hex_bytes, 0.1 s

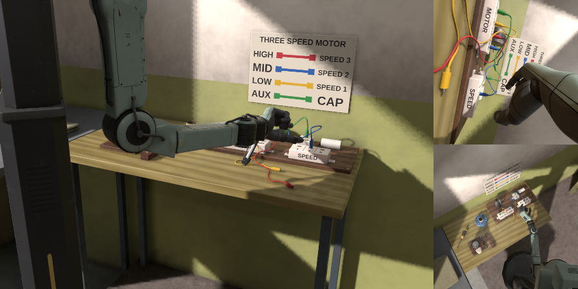R 255 405 1298, 91 30 29, -21 -26 94, 42, tips 20 15 149, 19 101 150, 8 52 90, -14 48 80. Base. Camera 1330, 1 33 94, 100 -2 0

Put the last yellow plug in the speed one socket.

82C7E97CF86C804867BEE80081E8018007D5801800800800800800800800800800
